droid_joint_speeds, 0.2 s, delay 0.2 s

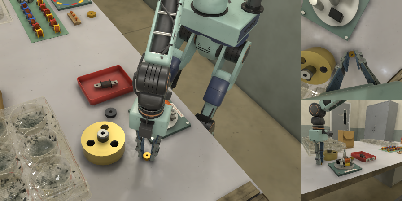R joints -7 62 16 61 -17 60 2, 653 169 27, 0 -1 -100, -37 93 0, 22. Torso joints 318. Base. Camera 1084 451 755, -59 -39 -71, -59 80 5

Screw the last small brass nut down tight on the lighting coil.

[0.02, -0.04, 0.05, 0.01, -0.04, 0.04, -0.20, 0.91, 0.001, 0.000, 0.000, 0.00]
